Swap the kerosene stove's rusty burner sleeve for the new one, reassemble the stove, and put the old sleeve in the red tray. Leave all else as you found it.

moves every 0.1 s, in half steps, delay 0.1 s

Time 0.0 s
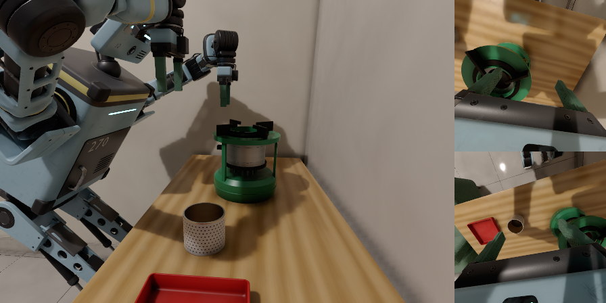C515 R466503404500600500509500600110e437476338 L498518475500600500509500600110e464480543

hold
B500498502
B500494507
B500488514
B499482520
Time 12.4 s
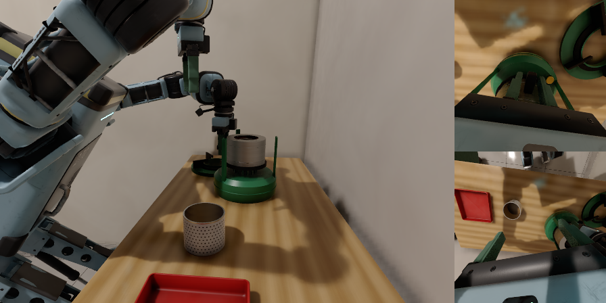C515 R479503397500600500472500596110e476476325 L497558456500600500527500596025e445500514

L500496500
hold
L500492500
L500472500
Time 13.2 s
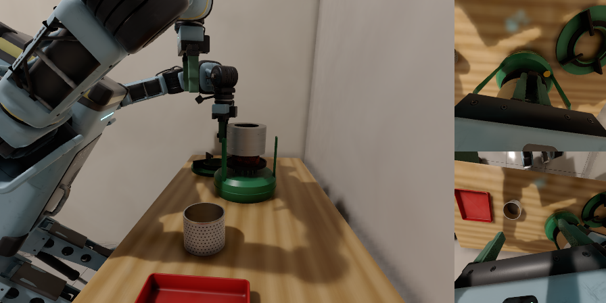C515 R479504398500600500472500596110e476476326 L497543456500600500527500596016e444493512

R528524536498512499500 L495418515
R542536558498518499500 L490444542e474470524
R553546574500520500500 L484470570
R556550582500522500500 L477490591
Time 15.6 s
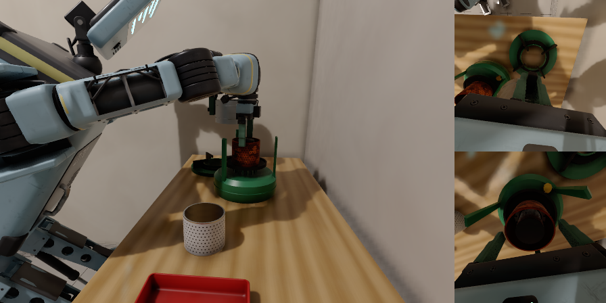C515 R517548451500600500527500596110e484496382 L484530506500600500527500596016e417493541

R500534500
R501526498500500500476
hold
hold
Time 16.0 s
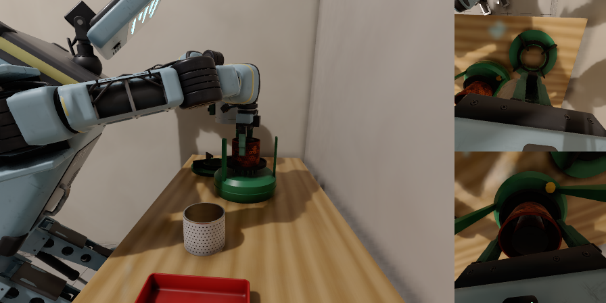C515 R517554451500600500527500596096e485500381 L484530506500600500527500596016e417493541

R500498500
R500492500
R499474502
R499452502
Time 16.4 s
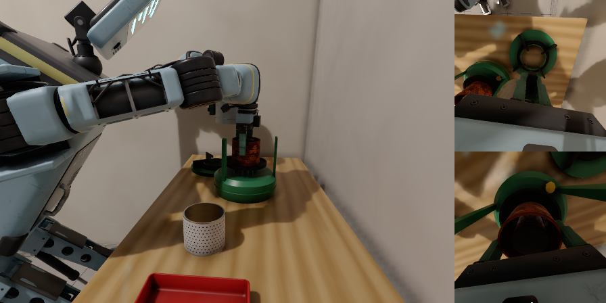C515 R517553451500600500527500596096e485500381 L484530506500600500527500596016e417493541

R500428500
R501412498
R500412496
R503420488
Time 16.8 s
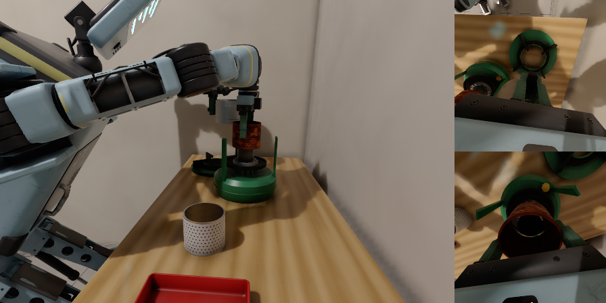C515 R517535451500600500526500596096e482491383 L484530506500600500527500596016e417493541

R509442465
R514466438
R519486414e519482414
R522496401e519488403
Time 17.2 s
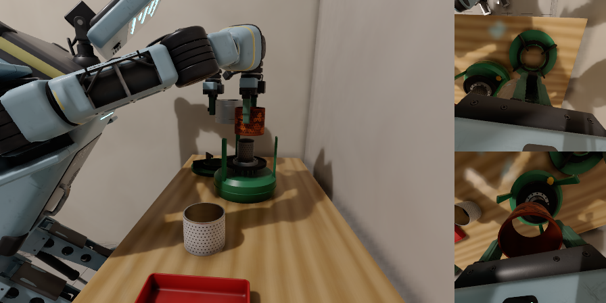C515 R519526441500600500526500596096e483487377 L484530506500600500527500596016e417493541

R522500396e515496402
R521500398e510502408
R523508399e505506410
R522522402e503516414
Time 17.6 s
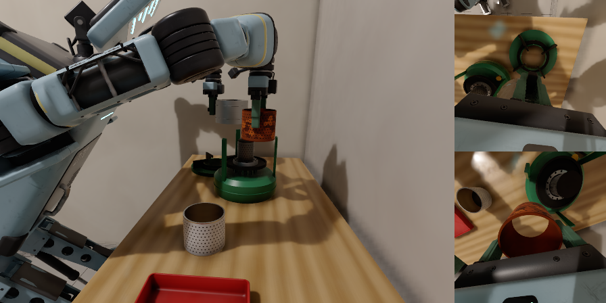C515 R524527419500600500526500596096e486486356 L484530506500600500527500596016e417493541

R517548418e501522424
R513574436
R512588448
R511594457
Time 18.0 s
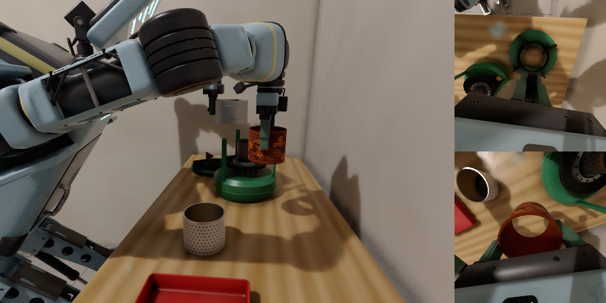C515 R528539402500600500527500596096e486491339 L484530506500600500527500596016e417493541

R507598459
R506596461
R509596460
R508592462e499538473
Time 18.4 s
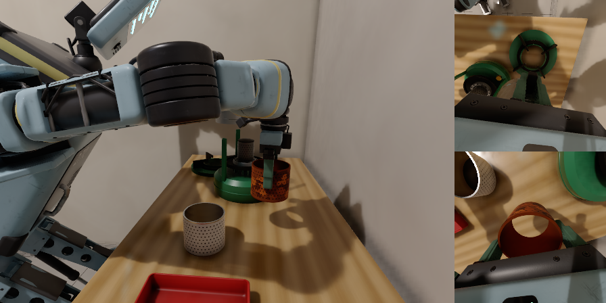C515 R530560393500600500527500596096e487501330 L484530506500600500527500596016e417493541

R504580471e497528481
R504562482
R502548490
R501540494
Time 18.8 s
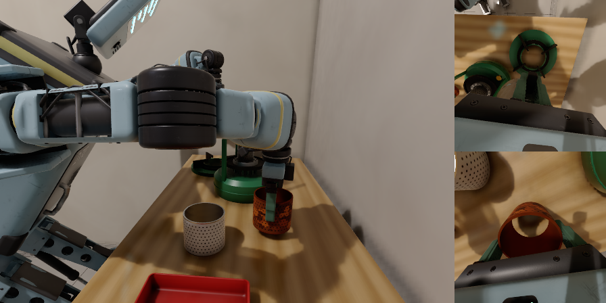C515 R531577387500600500527500596096e487509326 L484530506500600500527500596016e417492541

R501522498
hold
hold
hold
R500502500500500500514
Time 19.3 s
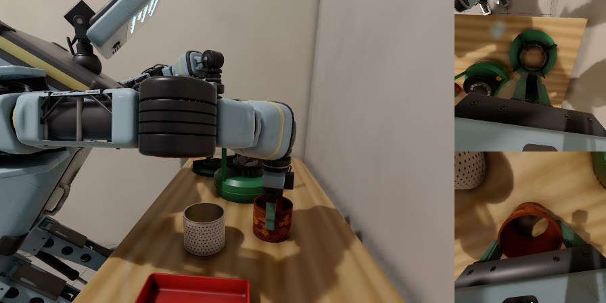C515 R531581387500600500527500596096e487511326 L484530506500600500527500596016e417492541

hold
hold
hold
R500486500
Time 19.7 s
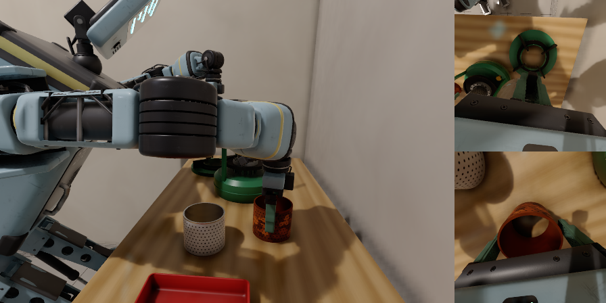C515 R531581387500600500527500596110e487511326 L484530506500600500527500596016e417492541

R500460500
R492438499
R479432493502500501500
R455444484
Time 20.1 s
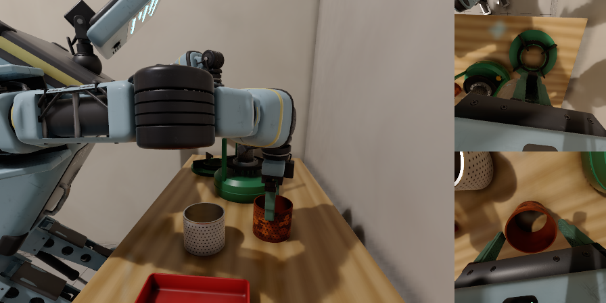C515 R530572387500600500527500596110e487508325 L484530506500600500527500596016e417492541

R425466476e473476447 Le497500501
R406480469
R396486467 L500498500
R395488466
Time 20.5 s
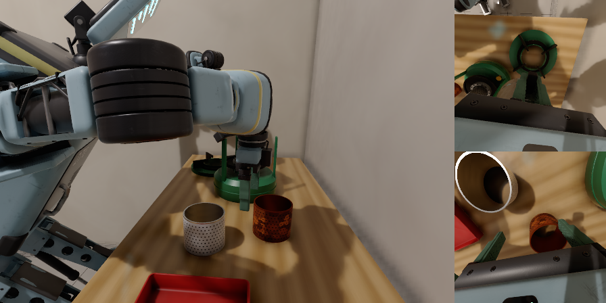C515 R513564381500600500527500596110e481503314 L484530506500600500527500596016e417492541

R399490466
R410490471e465494456
R431494478
R458496486
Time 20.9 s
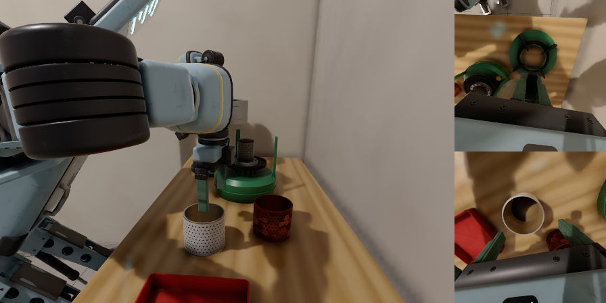C515 R493562375500600500527500596110e473503301 L484530506500600500527500596016e417493541

R483498495
hold
hold
R500518500
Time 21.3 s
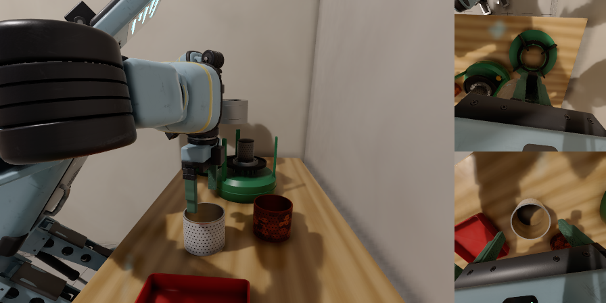C515 R489562373500600500527500596110e470503298 L484530506500600500527500596016e417493541

R500536500
R502552501
R502558501
R500552500
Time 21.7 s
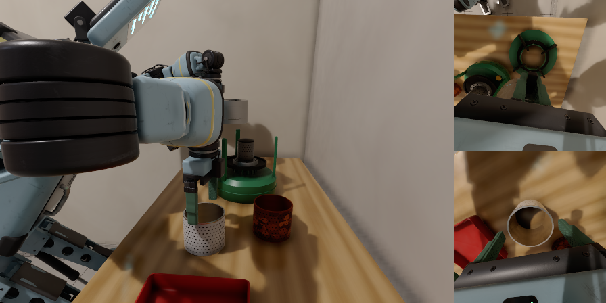C515 R489572373500600500527500596110e472508299 L484530506500600500527500596016e417493541

R500542500
R500534500
R500526500500500500476e505500504
R500514500e502500505
